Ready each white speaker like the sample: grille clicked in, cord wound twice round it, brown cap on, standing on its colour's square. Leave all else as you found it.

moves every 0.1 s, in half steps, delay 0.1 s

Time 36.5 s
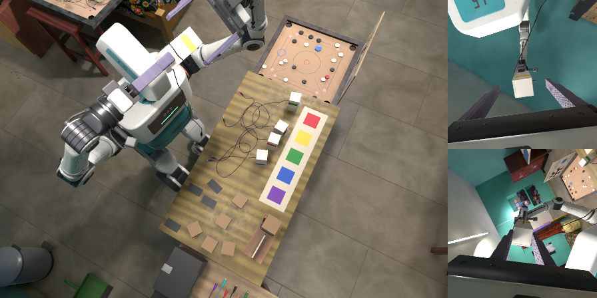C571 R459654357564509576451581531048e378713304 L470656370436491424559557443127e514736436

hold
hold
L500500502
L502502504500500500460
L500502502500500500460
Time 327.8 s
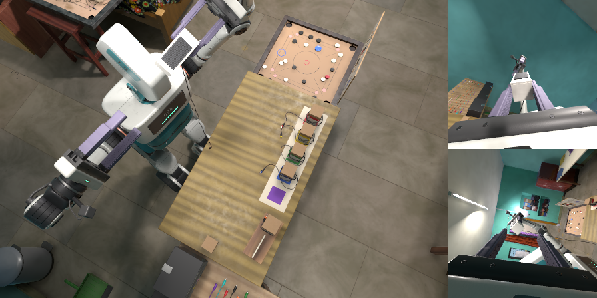C571 R437661319564500577511599491083e364727290 L467655366436511424433443548048e499718440

R500500500432500419500
R500500500432500419500e506504496
R500500502430500419500
R500500500432500419500
R500500500432500419500
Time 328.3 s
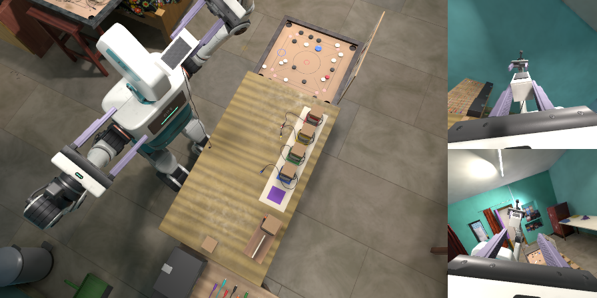C571 R437661319564500577570540441083e366728288 L466655366436511424433443548048e499718440

R500500500432500419500
R498500500432500419500
R500500500432500421500
R500500500430500421500e508500499
R500500500430500419500
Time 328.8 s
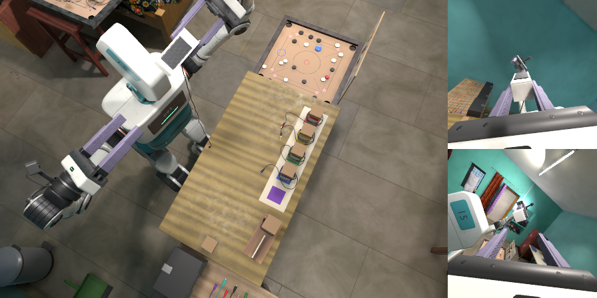C571 R437661319564500577563444446083e370730286 L466655366436511424433443547048e499718440

R498500502432500419500
R500500500432500421500
R500500500436500426500
R500500500443500434500
R500500500458500451500
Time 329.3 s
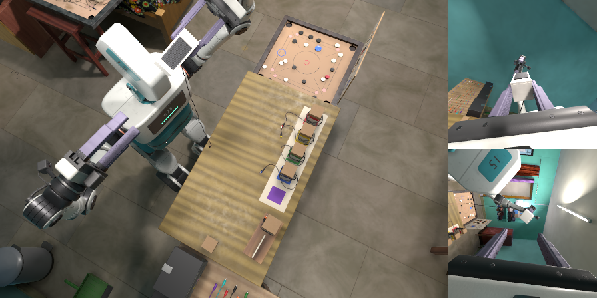C571 R437661319565500576493400506083e374732285 L467655366436511424433443547048e500718440

R500498502476498470500e500498502
R505498508487500483500
R507498516491502487500
R514496533489500483500
R523494546486500477500
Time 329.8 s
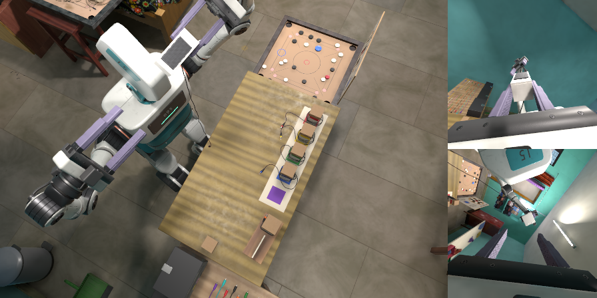C571 R438661321565499576470408524083e374732285 L466655366436511424433443548048e499718440

R530494556484502471500
R530494560482502469500
R531492562482502467500
R531492562482502467500
R528494556484502469500
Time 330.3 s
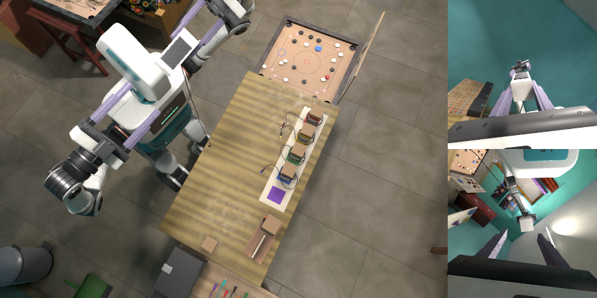C571 R446659336565494576448424538083e378735284 L466655366436511424433443548048e499718440

R526494550486502473500
R517494537489502481500
R510496523493500488500
R505498510498500494500
hold
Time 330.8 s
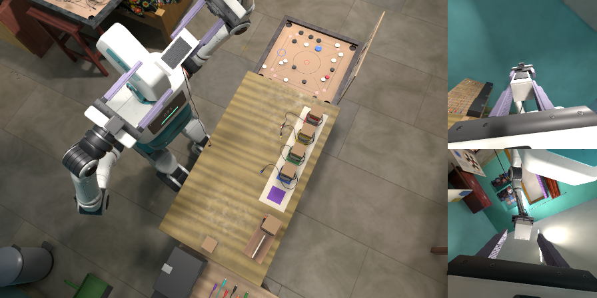C571 R451658348564489576433443548083e383735284 L466655366436511424433443548048e499718440

hold
hold
R505500508
R511498515
R520496525
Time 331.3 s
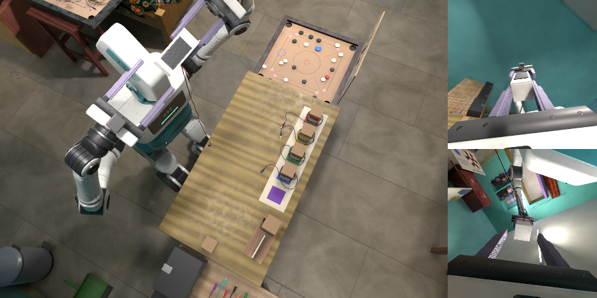C571 R453658350564489576433443548083e384735285 L466655366436511424433443547048e499718440

R526496532e509486511
R524498528
R513498519
R507498508
hold
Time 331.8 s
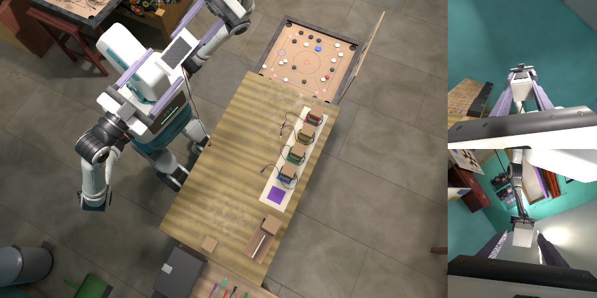C571 R458657356564489576433443548083e386732287 L466655366436511424433443548048e499718440

hold
R498500500500500500460
R500500500500500500460
R500500500500500500460
hold
R500500500500500500460
R500500500500500500490
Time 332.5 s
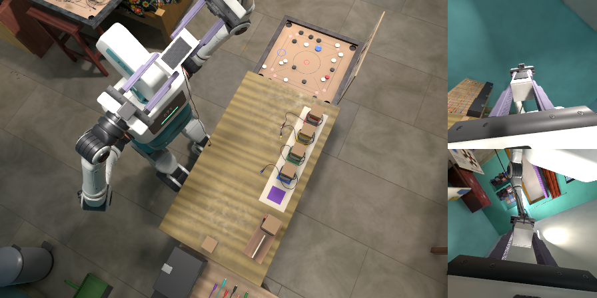C571 R458657356564489576433443548048e386732287 L467655366436511424433443547048e499718440

R500500500500500500490
R500500500500500500490
hold
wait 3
L500500500498500500535
hold
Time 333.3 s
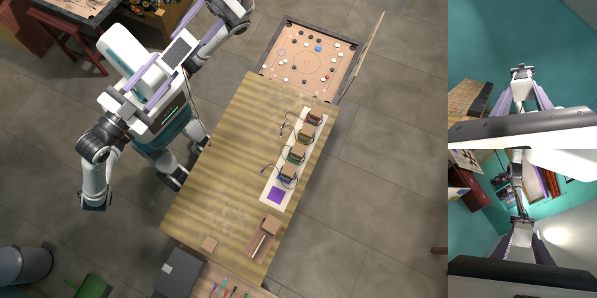C571 R458657356564489576433443548048e387732287 L467655366436511424433443547048e499718440

hold
hold
L500500500
hold
R500498500504500504500 L507500510500500500540
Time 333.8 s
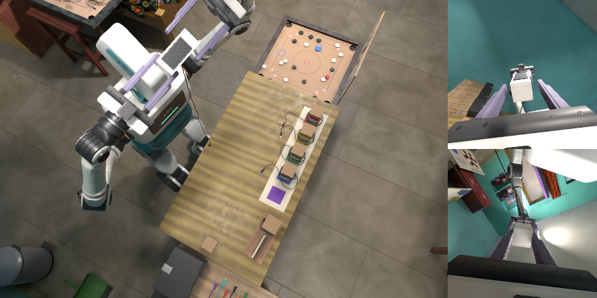C571 R458657356564489576433443548048e387732287 L467655366436511424433443548083e500719441

R500498500513498513500 L520498525502500500540
R500498500528496532500 L529496536500500500523
R500498500546492553500 L529496538
R498498500559490568500 L522496528496502496500
R498500500566488575500 L511498513491502487500
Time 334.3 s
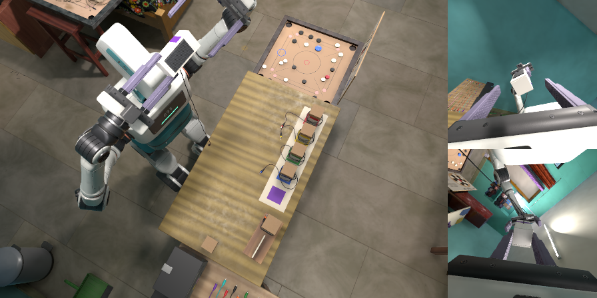C571 R458657356564490576455415526048e385731288 L473654374436510424433444548127e500718443

R498500500570488581500e470488504 L502500500478504472500
R500498498570488583500 L498500498461506455500
R500498498570490583500 L500500500449508440500
R502500502570490583500 L502500500441510428500
R500498500572490581500e472488506 L498500498436512424500
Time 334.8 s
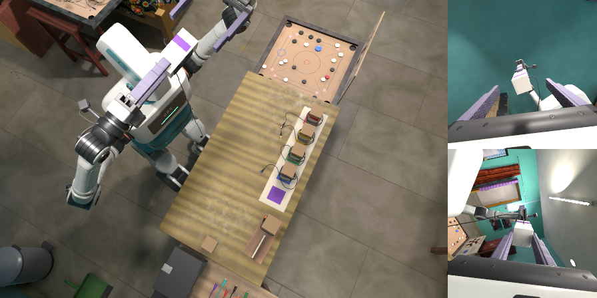C571 R458657356564490576530412463048e378728289 L474654374436511424423493563128e499718442

R498498498572488581500 L498500500434512425500
R498500500570488581500 L500500500434512423500
R500498500570488583500 L502500500436510422500
R500498500572490583500e475484514 L498500500436510422500
R500498500570490583500 L498500500434512423500
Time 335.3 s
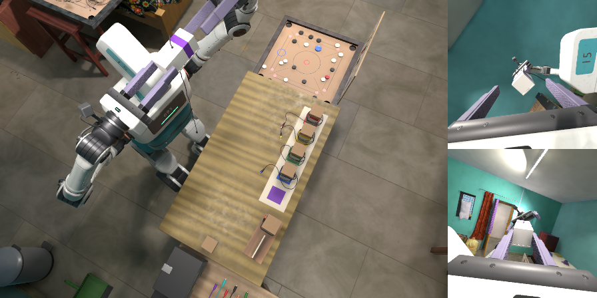C571 R458657356563490577577496436048e372725291 L473654374436511424457577547128e500719439

R500498502570488581500 L500500500434512425500
R500498502572488581500e477486514 L502500500436510424500
R500500500570490583500 L502500500436510422500
R498498500570490583500 L496500502434512423500
R500498500570488583500 L498500500438512426500
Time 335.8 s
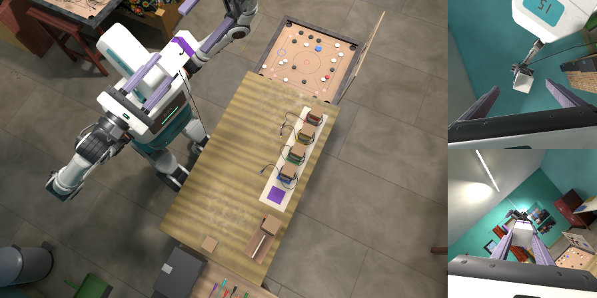C571 R458657356564490576547584472048e366721295 L473654374436511424529595490128e500719437

R502500500570488583500 L502500500445510434500
R500500500568490579500 L500500500456508447500
R498498502564490574500 L498500500469504464500
R500498500553492560500e498500498 L494500494483502481500e504504506
R500500500537494541500 L489502485
